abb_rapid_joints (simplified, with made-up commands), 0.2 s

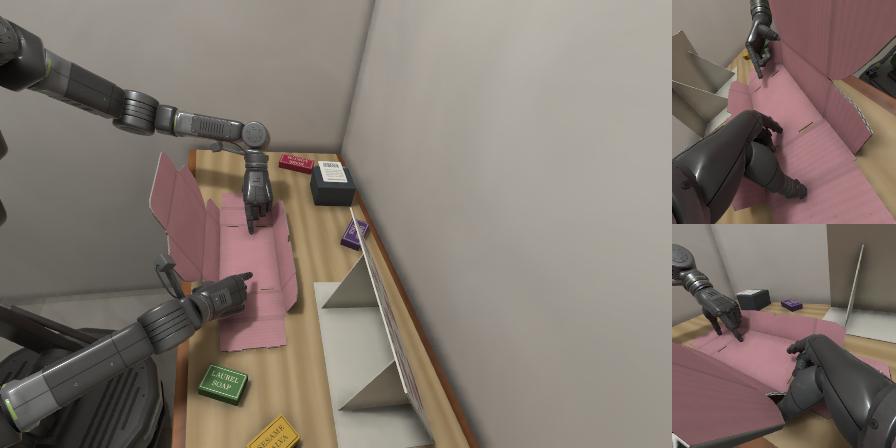R joints 30 19 -48 85 66 -36 16, 461 65 44, -19 70 -69, 91 39 14, 74, tips 15 -14 122, 15 106 124, 6 44 74, -10 40 66, -22 40 59. L joints 35 40 -25 69 83 -82 -77, 482 313 27, 1 -1 -100, -19 98 -1, 62, tips 16 7 124, 15 -98 126, 6 -44 74, -10 -41 66, -21 -39 60. Torso joints 311. Base. Camera 576 -461 716, 14 75 -65, 98 -2 19
T_ROB_R: MoveAbsJ [29.7,18.9,-47.9,85.0,65.5,-36.1,15.5], v10, fine, tool0;
T_ROB_R: g_MoveTo 73.6;
T_ROB_R: Set_thumb [14.9,-13.9,122.4];
T_ROB_R: Set_index [15.1,105.6,123.7];
T_ROB_R: Set_middle [6.1,43.8,73.8];
T_ROB_R: Set_ring [-10.1,40.1,66.0];
T_ROB_R: Set_little [-22.3,39.9,58.8];
T_ROB_L: MoveAbsJ [34.8,40.2,-25.1,69.0,82.5,-81.6,-77.4], v10, fine, tool0;
T_ROB_L: g_MoveTo 62.4;
T_ROB_L: Set_thumb [16.5,6.8,124.2];
T_ROB_L: Set_index [14.6,-97.5,125.5];
T_ROB_L: Set_middle [6.2,-43.6,74.1];
T_ROB_L: Set_ring [-9.7,-40.5,65.9];
T_ROB_L: Set_little [-21.2,-39.0,59.6];
Set_torso [311.5];
Set_base [0.0,0.0,0.0];

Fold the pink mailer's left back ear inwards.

T_ROB_R: MoveAbsJ [29.8,17.3,-48.4,84.4,63.5,-35.9,17.1], v40, fine, tool0;
T_ROB_R: g_MoveTo 71.9;
T_ROB_R: Set_thumb [15.0,-11.8,123.6];
T_ROB_R: Set_index [14.8,105.1,124.1];
T_ROB_R: Set_ring [-10.1,40.3,66.5];
T_ROB_R: Set_little [-20.3,38.9,58.8];
T_ROB_L: MoveAbsJ [34.3,39.6,-25.5,67.6,82.2,-80.9,-78.6], v40, fine, tool0;
T_ROB_L: g_MoveTo 59.6;
T_ROB_L: Set_thumb [12.5,2.9,124.8];
T_ROB_L: Set_index [14.7,-98.6,125.3];
T_ROB_L: Set_middle [6.2,-43.9,73.8];
T_ROB_L: Set_ring [-9.8,-40.6,65.7];
T_ROB_L: Set_little [-20.8,-38.9,60.0];
Set_base [0.1,0.1,0.0];
